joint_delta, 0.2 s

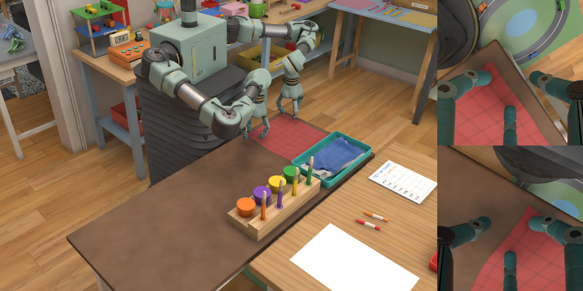R joints 72 8 -87 117 -150 132 159, 325 5 29, -1 -11 -99, 15 98 -11, 55, tips 0 -36 147, 31 18 147, -31 18 147. L joints 78 55 -93 132 -141 110 122, 357 255 28, 2 10 -99, 16 98 10, 56, tips 0 36 147, 31 -18 147, -31 -18 147. Torso joints 262. Base. Camera 1139 -1188 1009, -52 62 -59, 77 63 -1

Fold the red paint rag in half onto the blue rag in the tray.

R491501493497492492501500t500500500i500500500m500500500 L488499496496490491504499t500500500i500500500m500500500
